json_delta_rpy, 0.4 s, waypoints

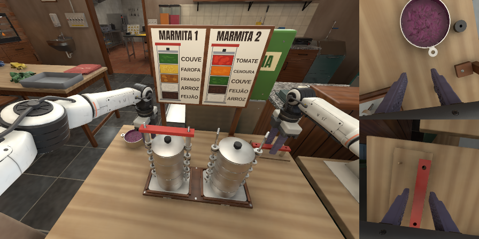R 585 -421 62, -1 0 -100, -99 15 1, 46. L 624 138 59, 0 0 -100, 96 -26 0, 55. Base. Head 0 37. Camera 157 0 547, 80 0 -61, 0 -100 0

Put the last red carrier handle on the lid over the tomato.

{"right": {"position": {"x": 0.1, "y": 0.2, "z": -0.9}, "rotation": {"roll": 0.0, "pitch": -0.1, "yaw": 0.0}, "grip": 0.12}, "left": {"position": {"x": 0.0, "y": 0.1, "z": 0.1}}, "base": {"forward": -0.1, "left": -0.1, "turn_left": 0.0}}
